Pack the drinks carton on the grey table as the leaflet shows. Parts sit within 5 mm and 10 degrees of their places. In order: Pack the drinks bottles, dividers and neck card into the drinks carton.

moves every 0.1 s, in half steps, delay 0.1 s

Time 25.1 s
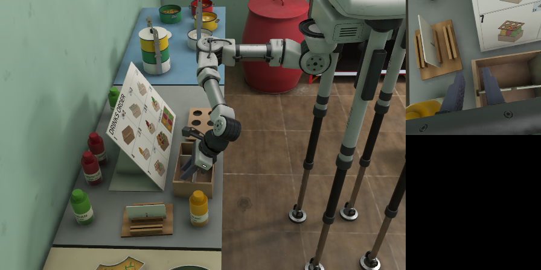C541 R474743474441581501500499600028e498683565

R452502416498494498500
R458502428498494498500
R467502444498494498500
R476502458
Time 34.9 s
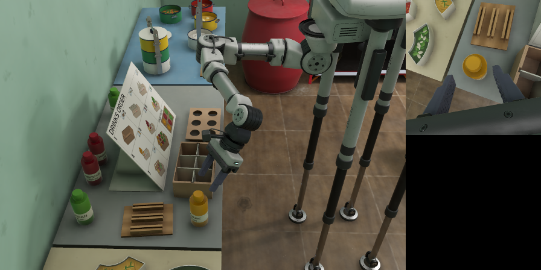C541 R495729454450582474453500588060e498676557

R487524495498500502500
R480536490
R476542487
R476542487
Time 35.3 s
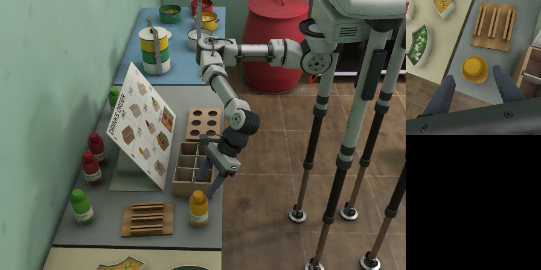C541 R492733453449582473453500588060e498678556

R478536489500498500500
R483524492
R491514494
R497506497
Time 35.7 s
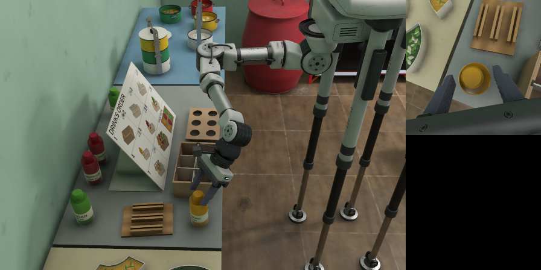C541 R487741451450582473453500588060e498683555

hold
hold
R500500500500500500462
hold
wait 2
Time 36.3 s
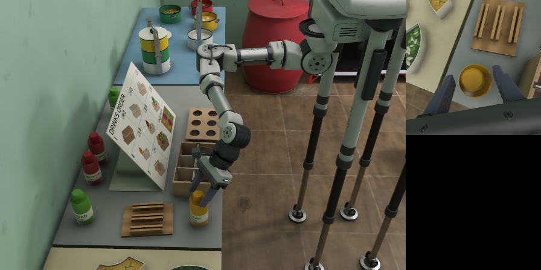C541 R487742451449582473453500588060e498683555

hold
hold
hold
hold
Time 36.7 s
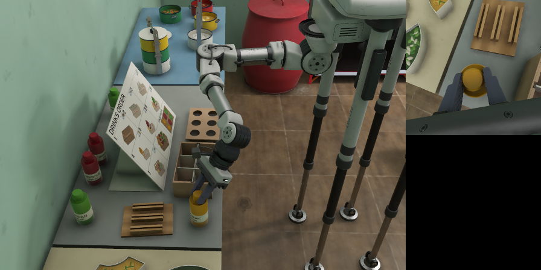C541 R487742450449582473453500588031e498683555

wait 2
R500488500
R500476502
R499456504
R498438510500498500500
R493426523500494502500e503454535
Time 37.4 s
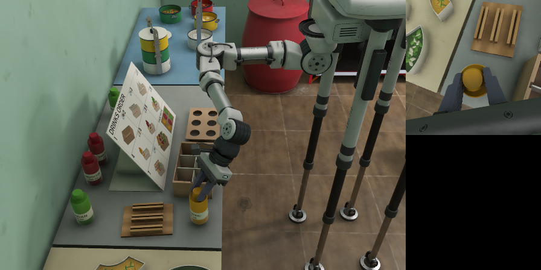C541 R487737451450582473453500588031e498681555

R486420538500492502500
R480424553500488500500
R475436568500484500500
R471458580500482500500
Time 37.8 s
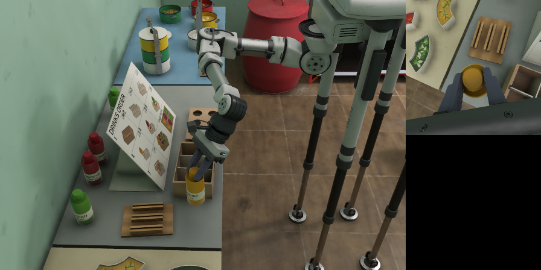C541 R484721458451582470447500585031e499672566

R468478583500482500500
R469498579500484500500
R472510572500486502500
R480516557500488502500
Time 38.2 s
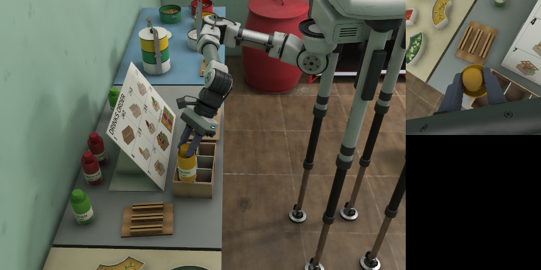C541 R478716475456582464437500577031e503672587

R485514540500492500500
R493508521
hold
hold
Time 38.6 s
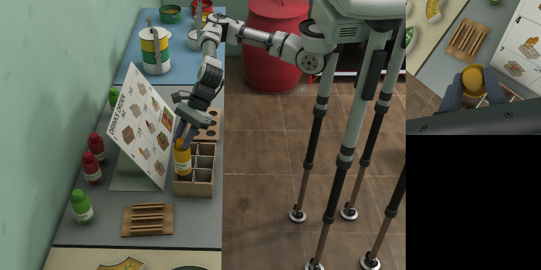C541 R474719484458582461432500573031e506676598

hold
R500506500
R502516498
R502528498
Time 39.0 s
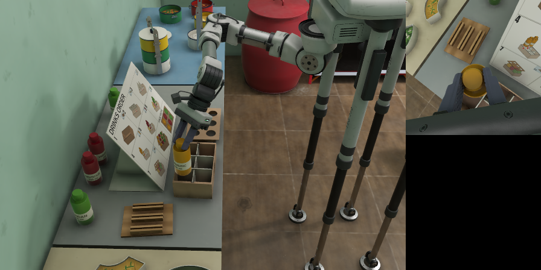C541 R474720484458582461432500573031e506676598

R502536500
R500544500
R500550500
R500556500
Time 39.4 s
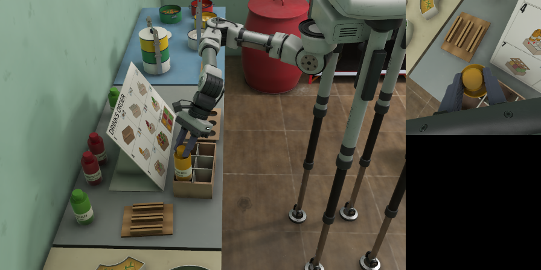C541 R474728484458582461432500573031e505680598

R502556500
R502542500
R502526500
R500512500
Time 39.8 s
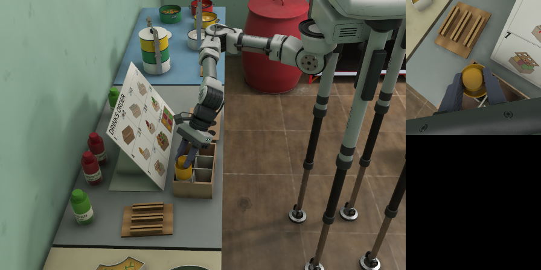C541 R475739484458582461432500573031e505686598

R500502500
hold
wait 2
R500502500
R500508500500498500516
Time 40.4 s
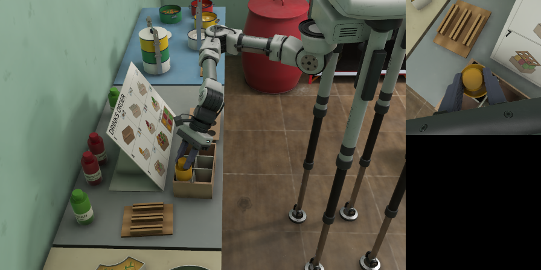C541 R474740484458582461432500573031e505687597

hold
R500502502500500500500
hold
hold
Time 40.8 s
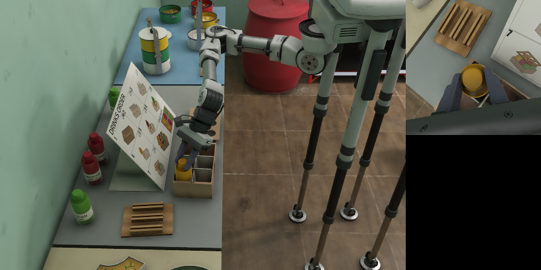C541 R474741484458582460431500573042e505688598

hold
R500500500
R502492500
R503482503
R503468505
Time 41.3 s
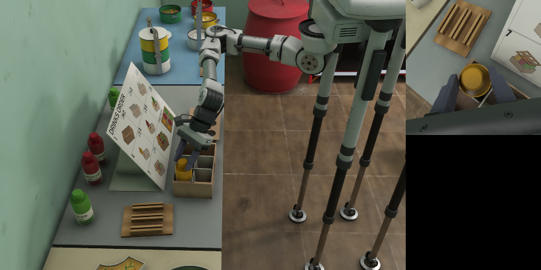C541 R475740484458582460432500573047e505687598

R505458505
R505454503
R505454503
R503460503
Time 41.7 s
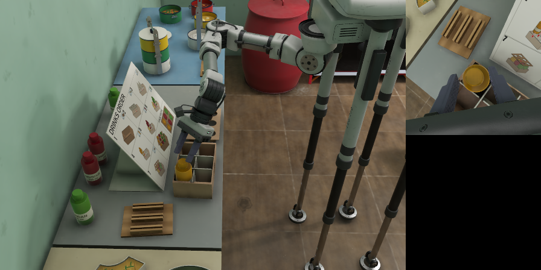C541 R476731485458582460432500573047e506683599

R502468500
R500482500
hold
hold
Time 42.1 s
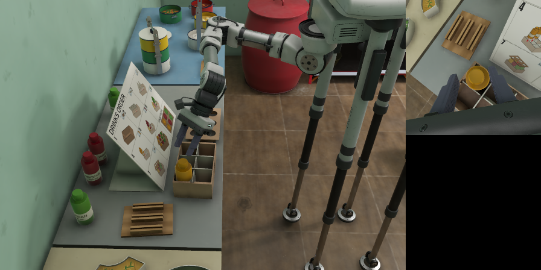C541 R476726486458582461432500573047e506680599

B501500500
B508504500
B521510500
B535517500
B545522501
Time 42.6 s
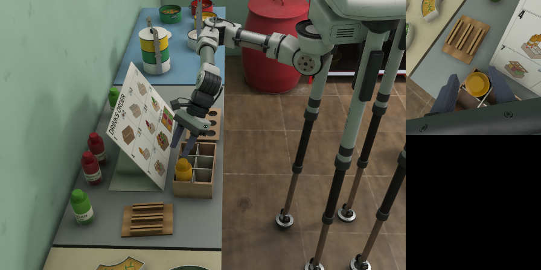C541 R471725483458582460432500573047e503680597

B549524501
B548523500
B541520500
B529514500
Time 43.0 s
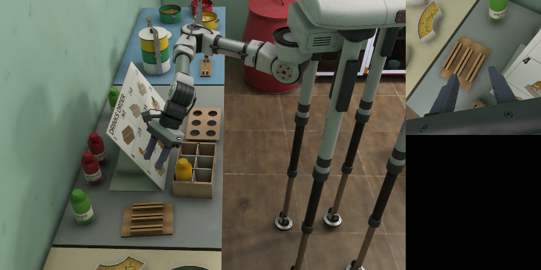C541 R451726471458582460431500573047e483680586

B514507500
hold
hold
hold
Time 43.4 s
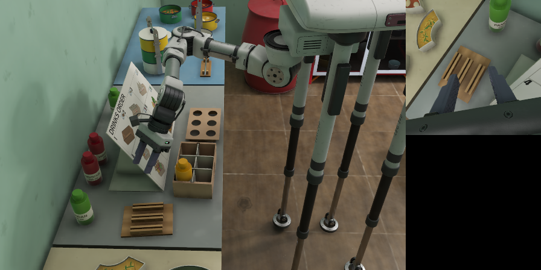C541 R446726468458582460431500573047e475680581

hold
hold
hold
R501498515500498500513
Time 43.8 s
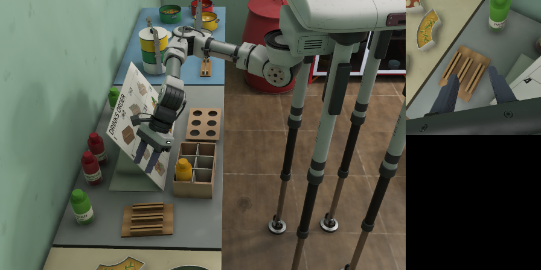C541 R446726468458582460431500573047e476680581

R501494533500496500500
R503490554500496500500
R506488569500494500500
R507486583500492500500
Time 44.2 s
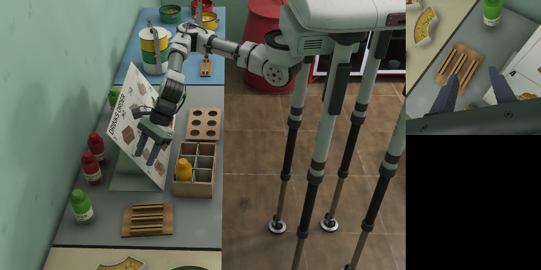C541 R446724476459582459430500571055e479680588

R506484595500490500500
R506482604500488500500
R506484606500488500500
R506484606500490500500
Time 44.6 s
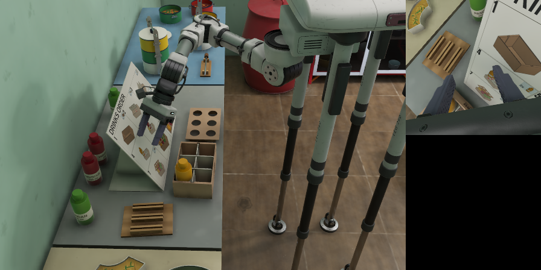C541 R448721497462581456424500565060e493681607

R508484606502490498500
R508482606502490498500
R506482606500488500500
R506482606500488500500
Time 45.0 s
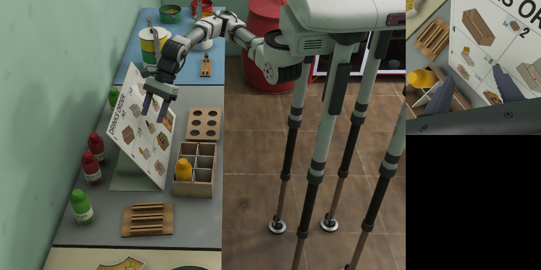C541 R449717519466582454420500559060e512683622

R506484606500490500500
R508484604502490500500
R508482606502488500500
R508482606500488498500
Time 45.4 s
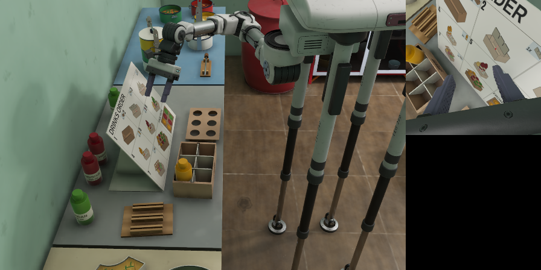C541 R450713542469582451415500553060e530689630

R506484606500490498500
R503488603500490500500
R497490602500490500500
R489496600502488498500
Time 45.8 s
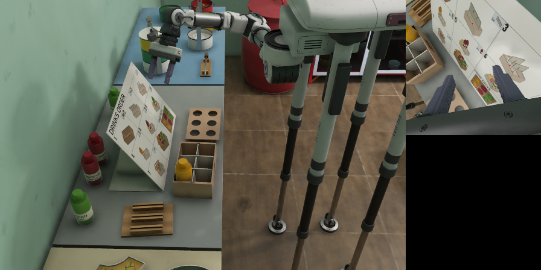C541 R451710564474581448411500546060e542693633

R478504595502488500500
R466512593500490500500
R456518591500490500500
R451522588502490500500
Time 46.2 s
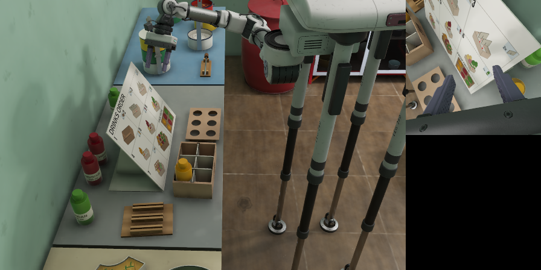C541 R445711585478581446408500538060e542694632

R449528583502490500500
R454538572502492498500
R461548559502494498500
R470552543502496500500
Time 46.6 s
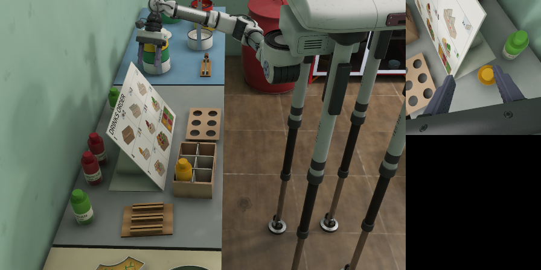C541 R435717602482582445405501531060e533695630

R480550528502496500500
R490544516
R495536505
R498522502
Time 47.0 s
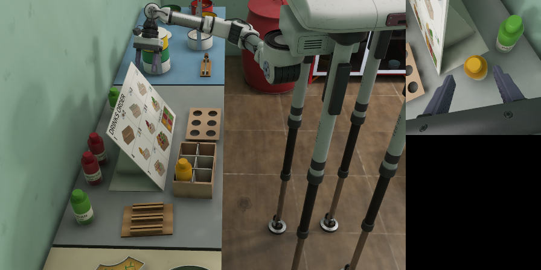C541 R431727607484582445404500529060e529698629

hold
hold
hold
R499510494
R497522485
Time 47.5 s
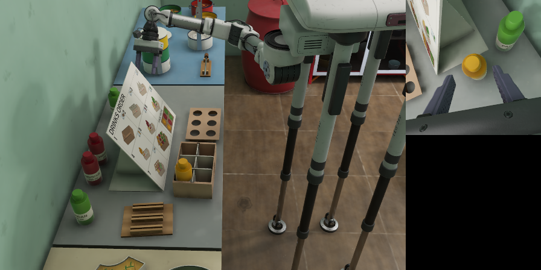C541 R431729607483582445404500529060e529699628

R493534476
R492538470
R492538472
R492534478
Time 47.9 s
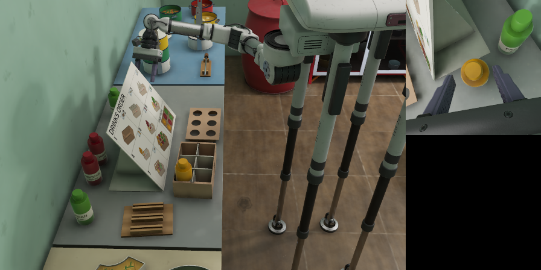C541 R430736602484582445404500529060e529703628

R495524485
R498514489
R499506496
hold
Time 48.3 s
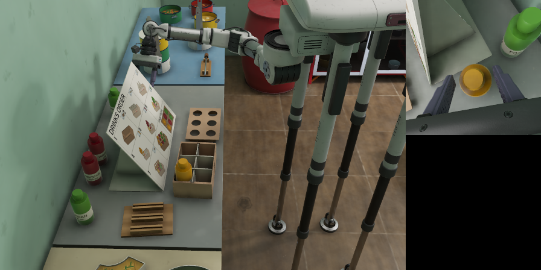C541 R429741599484582445404500529060e528706627

hold
R500500500498500502462
hold
R500500500500500500500
R500500500
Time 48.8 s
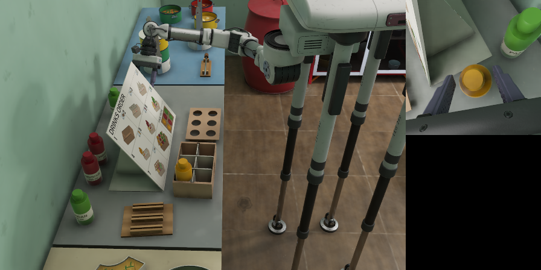C541 R429741599483581445404500529060e528706627

hold
hold
hold
hold
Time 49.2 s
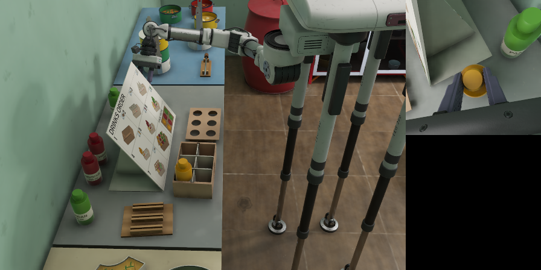C541 R429741599483582445404500529031e528706627

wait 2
R500488500
R500474500
R500450500
R502430500
R502412500
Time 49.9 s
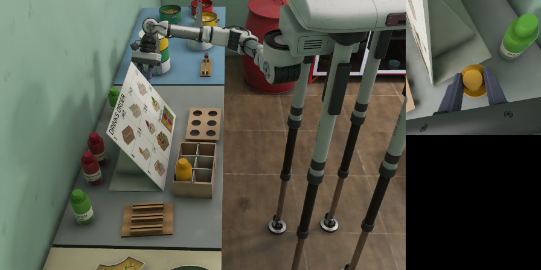C541 R429736599483582445404500529031e528704627

R500398500
R500390500
R500386500
R500384500
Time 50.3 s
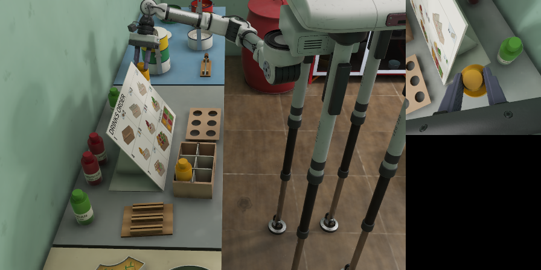C541 R429715599483582445404500529031e526693628

R500384500
R502388498
R507396495
R521414486500498502500
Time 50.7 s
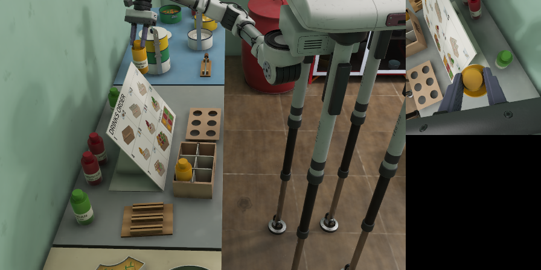C541 R429691599483582445404500529031e522679626

R536438477500496500500
R555466463500492500500
R572490452500490500500
R584510442498488500500
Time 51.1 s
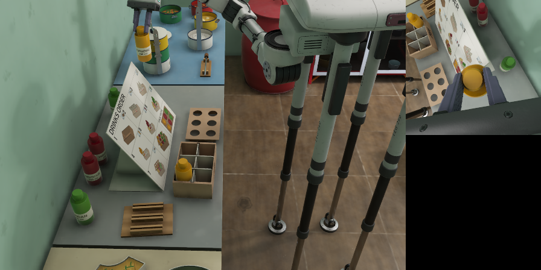C541 R436677594485582445403500526031e525673627

R588518435498488500500
R581522427500488500500
R574524422500488500500
R562524413498486500500
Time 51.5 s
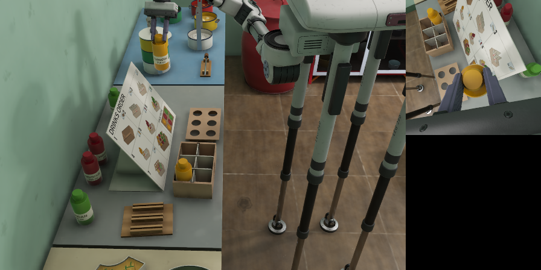C541 R454680580489582444402500518031e536679631

R549524404498486500500e506512501
R541526396500488500500
R535526393500488500500
R533524393498486500500
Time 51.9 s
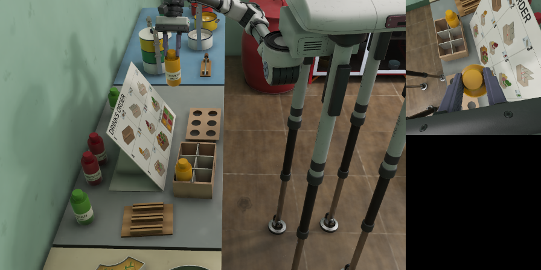C541 R466686560495582443400500509031e539682632

R533524393498486500500
R533524393500488500500
R534524391500488500500
R534526391498488500500
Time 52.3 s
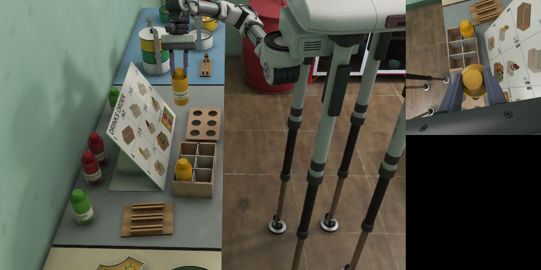C541 R473691538500582443400500500031e531682630

R534526391498488500500
R533524393500488502500
R534524391500488502500e428470462
R534524391498488500500
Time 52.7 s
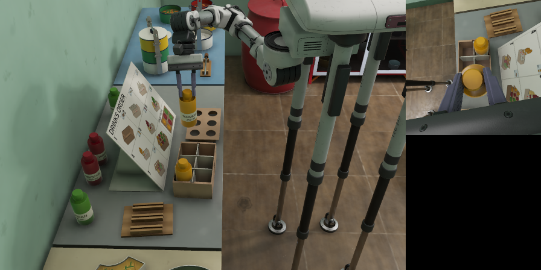C541 R481697515505582443400500491031e517679624

R533524393498488500500
R529524402500488500500
R527518414500490500500
R521514433498492500500
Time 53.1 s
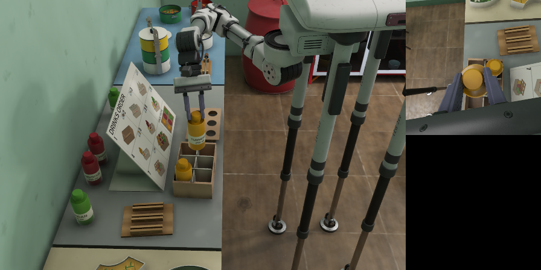C541 R488702493510582444402500482031e501673613

R514510452498494500500
R508504473
hold
hold
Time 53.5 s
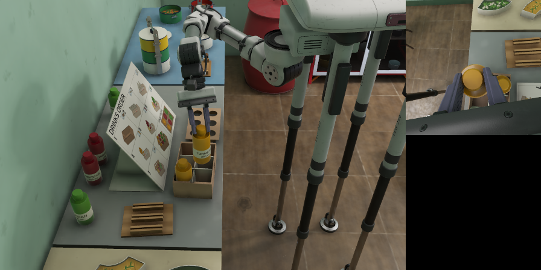C541 R492705482513582444403500478031e493670605

hold
R500512500
R498528500
R498546502
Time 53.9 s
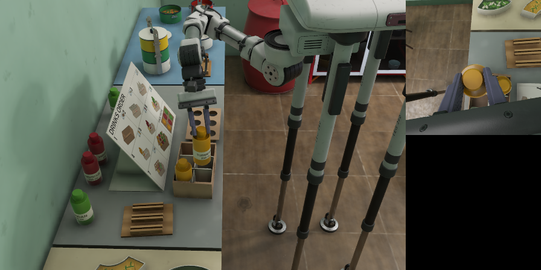C541 R492707482513582444403500478031e493671605

R498558502
R500560500
R500556500
R500548502
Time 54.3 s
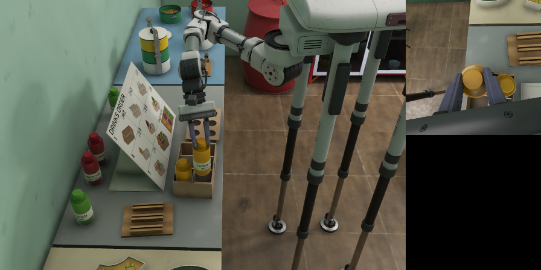C541 R492719482513582444403500478031e492676605

R500542502
R500544500
R500548500
R500550500
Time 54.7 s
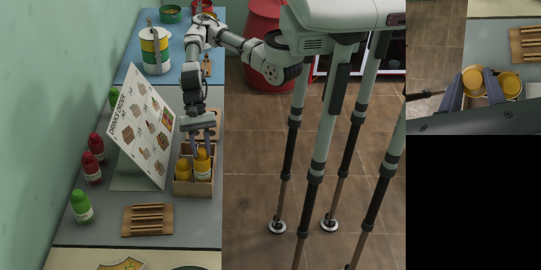C541 R492729482513582444403500478031e492680606

R500548500
R500536502
R500522500
R500510500
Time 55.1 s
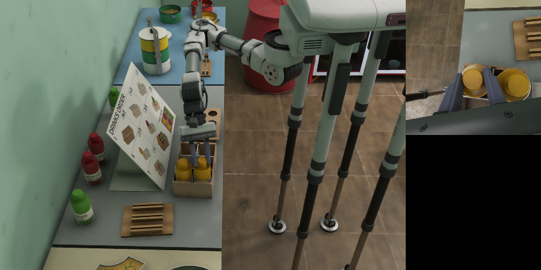C541 R492738482513582444403500478031e492685606

hold
hold
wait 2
R502500502
R503504503
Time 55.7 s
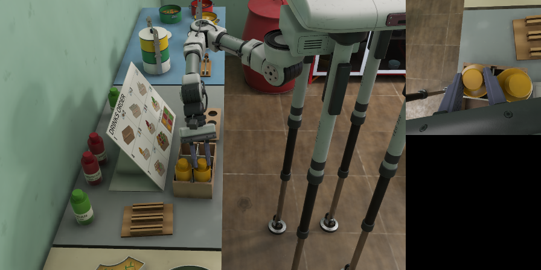C541 R492739482513582444403500478031e492685605

R504506501
R502506500500500500516
R500504500
hold
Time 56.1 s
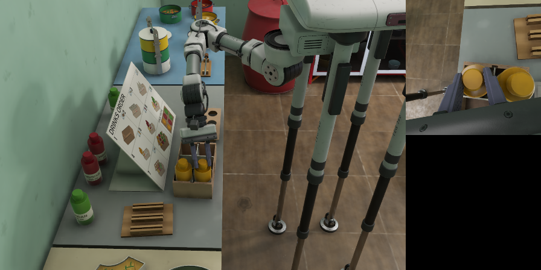C541 R492740483513582444403500478031e492685606

hold
R500498500
R500490502
R499478504
